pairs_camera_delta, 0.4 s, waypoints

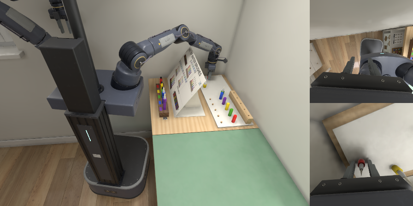R 411 -201 1374, 2 75 67, -17 66 -73, 38. L -518 -423 1061, 2 75 66, 99 8 -12, 40. Base. Camera 806, -2 -74 -67

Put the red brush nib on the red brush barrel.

R: position x=+0 y=+3 z=+3 grip=-22 | L: position x=+0 y=+0 z=+0 rotation rx=+0.0 ry=+0.1 rz=-0.1 | base forward=+0 left=+0 turn_left=+0.0
